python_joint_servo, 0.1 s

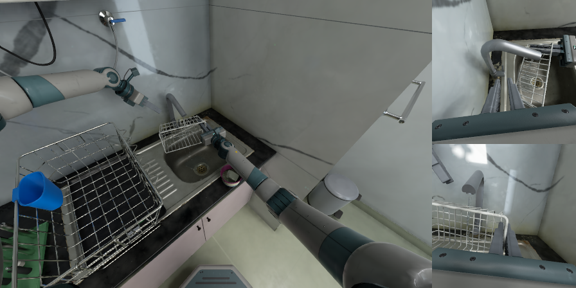R joints 38 3 -43 64 -50 -4 77, 854 90 971, 85 53 0, 53 -85 0, 5. L joints 97 45 -109 74 111 -45 -21, 821 304 1075, 43 -38 -81, -66 -75 0, 18. Torso joints 805. Base. Head 0 46. Camera 138 2 1531, 69 0 -72, 0 -100 0
right.servo_j([0.657, 0.049, -0.759, 1.112, -0.879, -0.078, 1.342])
right.gripper.move(0.005)
left.servo_j([1.698, 0.788, -1.896, 1.283, 1.936, -0.778, -0.365])
left.gripper.move(0.018)
torso.move(0.805)
base.move(0.000, 0.000, 0.000)
head.move(-0.001, 0.801)

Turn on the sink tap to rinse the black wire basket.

right.servo_j([0.663, 0.043, -0.770, 1.107, -0.873, -0.072, 1.341])
right.gripper.move(0.000)
head.move(-0.003, 0.801)
